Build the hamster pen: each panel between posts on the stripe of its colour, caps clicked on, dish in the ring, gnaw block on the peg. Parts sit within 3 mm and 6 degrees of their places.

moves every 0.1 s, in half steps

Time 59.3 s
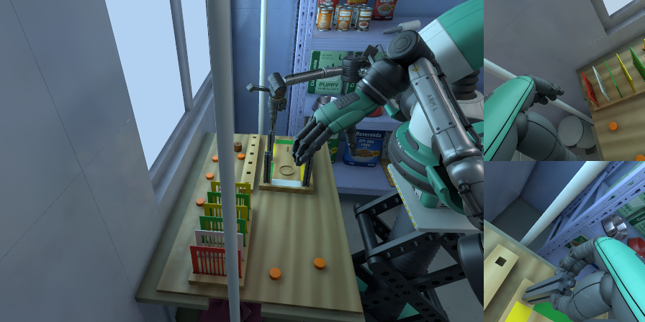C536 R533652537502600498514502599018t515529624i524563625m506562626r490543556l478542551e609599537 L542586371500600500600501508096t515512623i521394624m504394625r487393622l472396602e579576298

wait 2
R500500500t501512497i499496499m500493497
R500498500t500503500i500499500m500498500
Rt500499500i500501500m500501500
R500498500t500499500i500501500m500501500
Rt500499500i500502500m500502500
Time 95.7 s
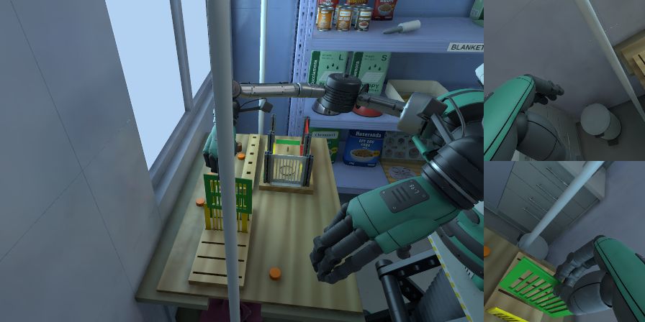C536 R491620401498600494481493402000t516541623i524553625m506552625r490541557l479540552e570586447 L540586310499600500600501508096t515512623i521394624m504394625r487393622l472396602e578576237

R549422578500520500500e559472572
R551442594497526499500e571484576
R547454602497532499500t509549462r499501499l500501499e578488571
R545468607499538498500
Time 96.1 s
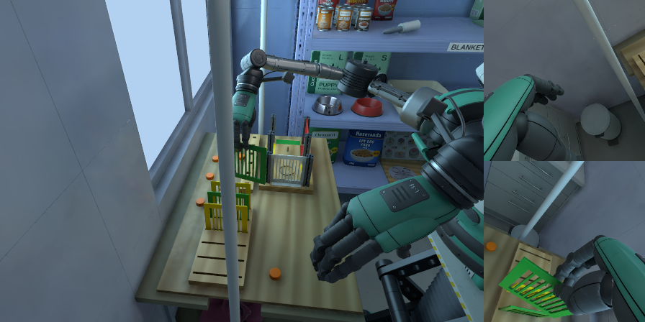C536 R502608421497600493461492408000t516541623i524553625m506552625r490542556l478541551e585581463 L540586310500600500600501508096t515512623i521394624m504394625r487393622l472396602e578576237

R544474610502546499500
R544484612502552499500
R542492612499554498500
R539498609499558498500
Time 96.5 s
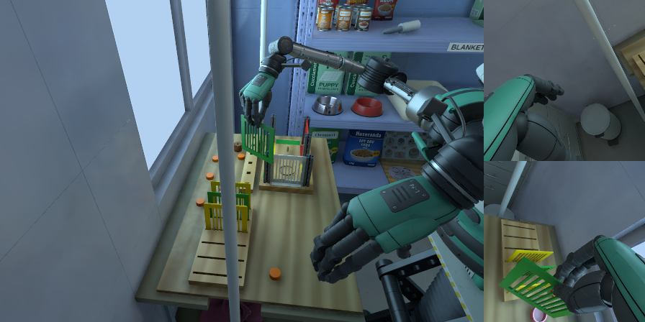C536 R512606445495600494428492431000t516541623i524553625m506552625r490542556l478541551e605583474 L540586310500600500600500508096t515512623i521394624m504394625r487393622l472396602e578576237

R534502602500560500500
R532504595500560500500
R529508589502558499500
R526510586502558499500
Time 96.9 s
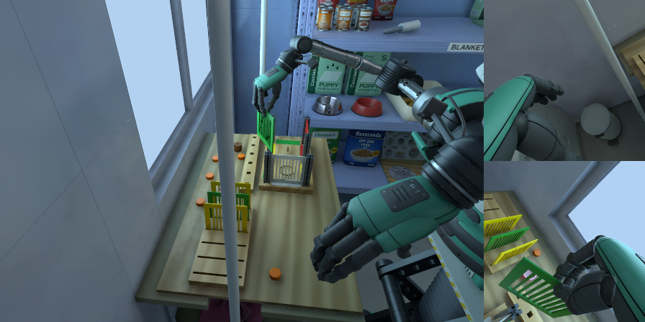C536 R519607466494600497405493469000t516541623i524553625m506552625r490542556l478541551e621586479 L540586310499600500600501508096t515512623i521394624m504394625r487393622l472396602e578576237

R524512581500560500500
R524514574500558500500
R521516562500550500500
R514518542500534500500
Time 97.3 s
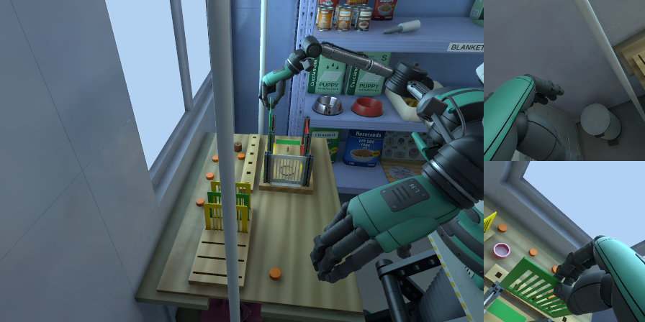C536 R524611481493600499401493508000t516541623i524553625m506552625r490542556l478541551e631588479 L540586310499600500600501508096t515512623i521394624m504394625r487393622l472396602e578576237

R506518521502520499500
R501510508
hold
hold
R502498499
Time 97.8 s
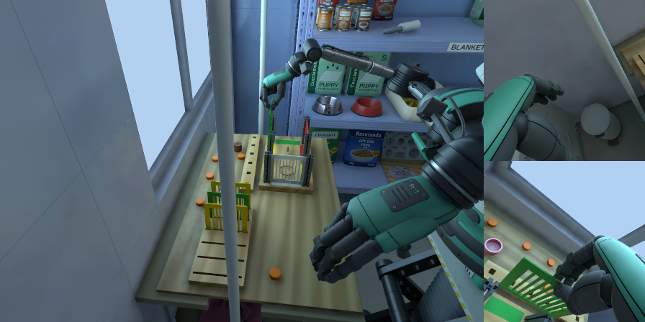C536 R525613483493600500401493514000t516541623i524553625m506552625r490542556l478541551e632589479 L540586310499600500600501508096t515512623i521394624m504394625r487393622l472396602e578576237

hold
hold
R501500497
hold
hold
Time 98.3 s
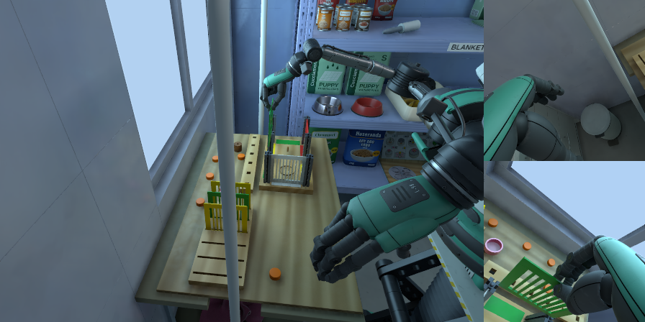C536 R525613482493600500401493513000t516541623i524553625m506552625r490542556l478541551e632589479 L540586310499600500600501508096t515512623i521394624m504394625r487393622l472396602e578576237

hold
R501502497
R500506494502498499500
R500510494504498500500
R500510494504498500500
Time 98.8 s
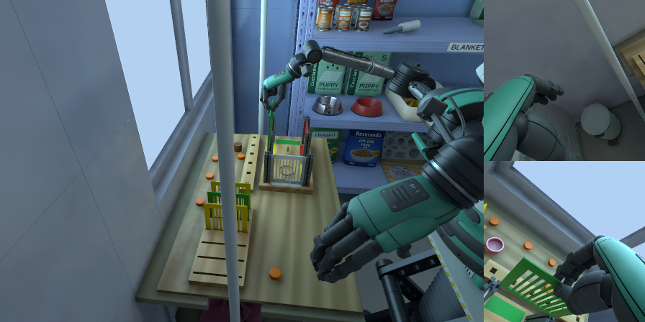C536 R525614481493600501401493512000t516541623i524553625m506552625r490542556l478541551e632589479 L540586310499600500600501508096t515512623i521394624m504394625r487393622l472396602e578576237

R500510494t508548463r500501500
R500508494504498500500
R500508494
R499510496
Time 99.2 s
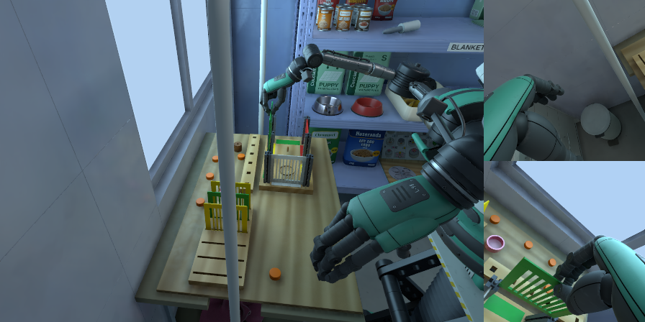C536 R525616480493600504401493511000t515541623i524553625m506552625r490543556l478541551e633589479 L540586310499600500600501508096t515512623i521394624m504394625r487393622l472396602e578576237

R500510500
R500510500
R501510497
R499510498
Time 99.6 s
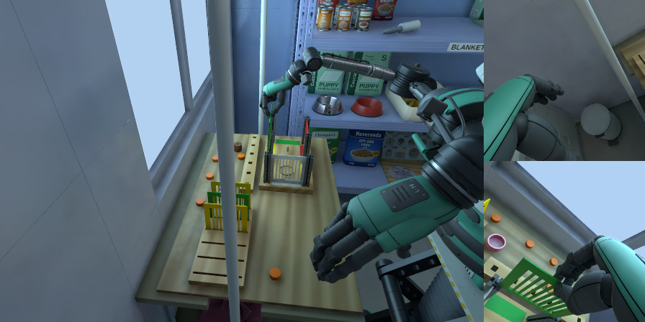C536 R525618480493600504401493511000t515541623i524553625m506552625r490543556l478541551e633589479 L540586310499600500600501508096t515512623i521394624m504394625r487393622l472396602e578576237

R501510502
R501510504498500501500
R501508504496500501500
hold
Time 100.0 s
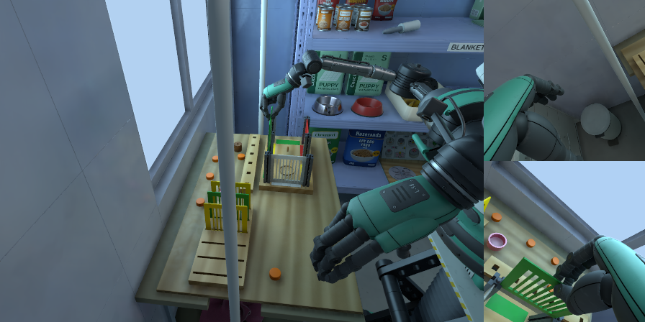C536 R525621480493600503401492511000t515541623i524553625m506552625r490543556l478541551e634590479 L540586310499600500600501508096t515512623i521394624m504394625r487393622l472396602e578576237

hold
R501510504496500500500
R501524508494500500500
R501540508494502500500
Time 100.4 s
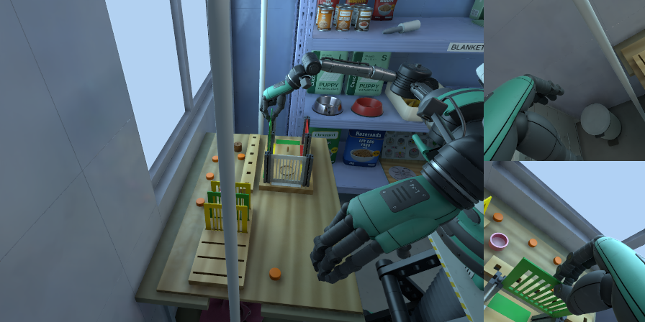C536 R525623481492600500401492511000t515541623i524553625m506552625r490543556l478541551e635590479 L540586310499600500600501508096t515512623i521394624m504394625r487393622l472396602e578576237

R500554506494502500500
R501562504496500501500
R500562500
R499562498
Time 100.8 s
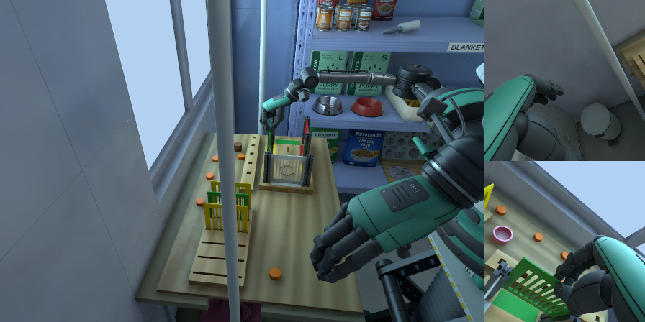C536 R525636482492600498401492512000t515541623i524553625m506552625r490543556l478541551e636591479 L540586310499600500600501508096t515512623i521394624m504394625r487393622l472396602e578576237

R500560500
R502554499
R502544499
R500532500
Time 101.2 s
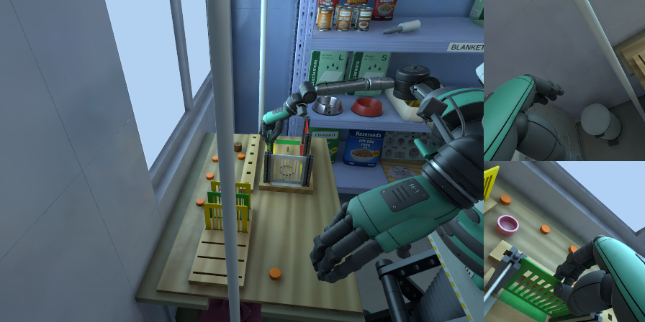C536 R525648482492600498401492512000t515541623i524553625m506552625r490543556l478541551e636591479 L540586310499600500600501508096t515512623i521394624m504394625r487393622l472396602e578576237

R500520500
R500510500
hold
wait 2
R502500499t503528486i496484493m499485492
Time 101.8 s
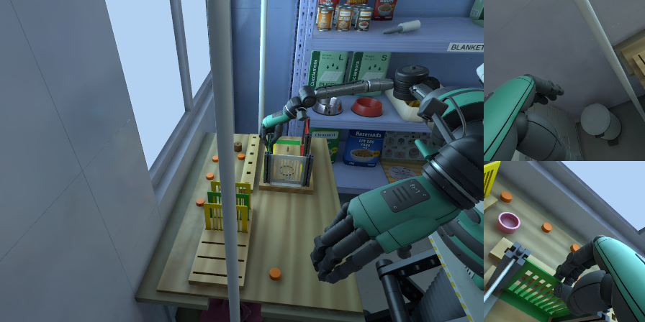C536 R525650482491600498401492512000t515541623i524553625m506552624r490543556l478541551e635591479 L540586310499600500600501508096t515512623i521394624m504394625r487393622l472396602e578576237

R502498499t499500500i500499500m500499500
R500498500t500499500i500501500m500501500
Rt500499500i501501500m500501500
Rt500500499i500502499m500502499
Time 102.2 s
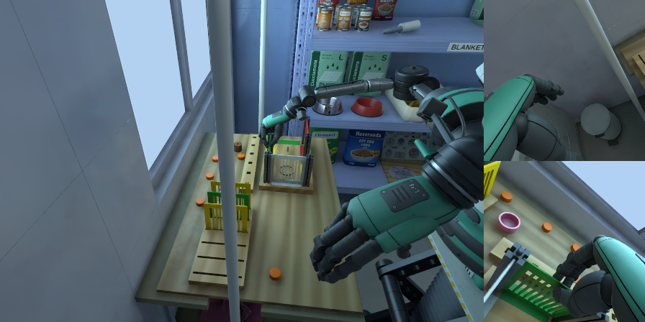C536 R525650482492600498401492512002t515537624i524555626m506554625r490543556l478541551e635591479 L540586310499600500600501508096t515512623i521394624m504394625r487393622l472396602e578576237

Rt500499499i500502499m500502499
Rt500492500i500509500m500510500r500498503l500499503
Rt500491501m500509501r500497504
Rt500494501r500500505l501498506
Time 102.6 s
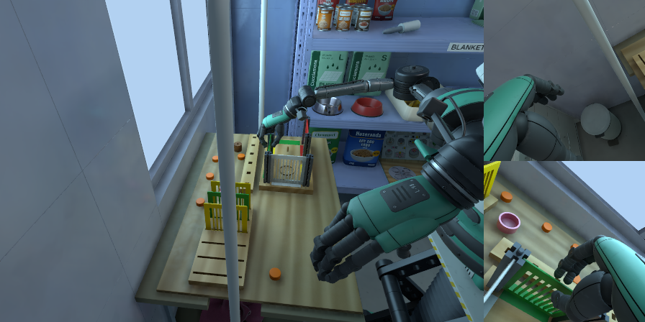C536 R525650482492600498401492512018t515530624i524563625m506563625r490541559l478540554e635591479 L540586310499600500600501508096t515512623i521394624m504394625r487393622l472396602e578576237

R500494500r500500504
R500480500r500500502l500500503
R496464491500494500500r500500502l500500502
R487450464502480499500r500500502
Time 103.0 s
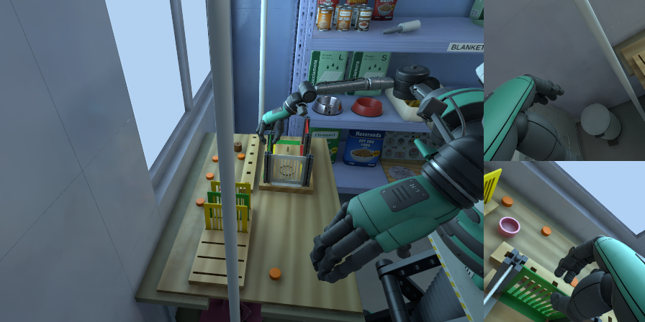C536 R524645481492600498401492509020t515529624i524564625m506564625r490541563l478539558e635591479 L540586310499600500600501508096t515512623i521394624m504394625r487393622l472396602e578576237

R477444434502464499500r500500502
R468448409500450500500r500500502l501500501
R462456395500442500500l501500501
R461462391500438500500r500499501
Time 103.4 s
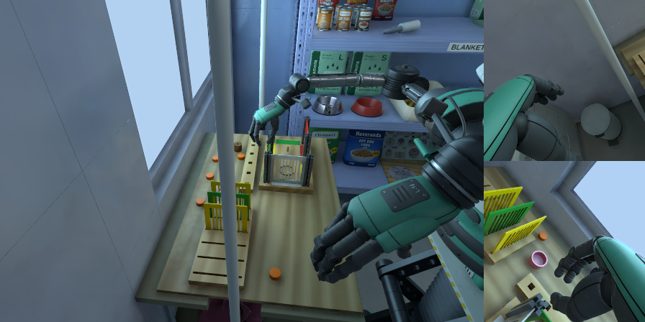C536 R517634461493600496405492471020t515529624i524564625m506564625r490541565l479539559e626591479 L540586310499600500600501508096t515512623i521394624m504394625r487393622l472396602e578576237

R460468393500438500500r500499501e419492490
R459474391500438500500e415488483
R457478392500440500500e405490474
R455488393500440500500e401496465
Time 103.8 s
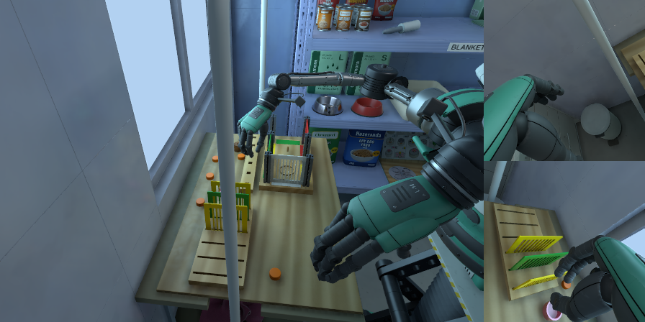C536 R507629437496600494428493431020t515529624i524564625m506564625r490540566l479539559e607589476 L540586310499600500600501508096t515512623i521394624m504394625r487393622l472396602e578576237

R452498394501440502500
R449512398501438502500
R446530403500440500500
R446556414500446500500
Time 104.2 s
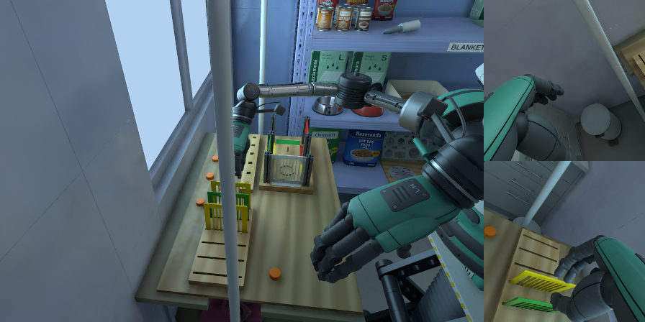C536 R497632418498600493461493408020t515529624i524564625m506564625r490540566l479539559e584591463 L540586310499600500600501508096t515512623i521394624m504394625r487393622l472396602e578576237

R448578430501456502500
R458592456501468502500e437534417
R473590478499482503500e460532438
R487568494501492502500
